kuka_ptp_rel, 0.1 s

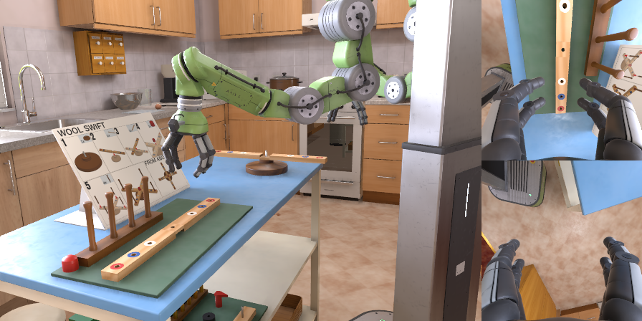R joints 11 -25 84 60 108 164 82, 454 -263 979, 1 3 -100, 97 23 2, 126, tips 18 -74 147, 18 74 147, -18 74 147, -18 -74 147. L joints 73 -11 71 57 125 147 -97, 230 613 964, 9 6 -99, 83 54 11, 54, tips 18 35 147, 18 -35 147, -18 -35 146, -18 35 147. Torso joints 740. Base. Camera -664 1077 1209, 80 -56 -22, -58 -81 -3

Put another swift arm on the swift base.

L: PTP_REL {A1 -0.09, A2 0.39, A3 -2.44, A4 1.08, A5 1.59, A6 -2.09, A7 1.64}
L: GRIP(54.0)
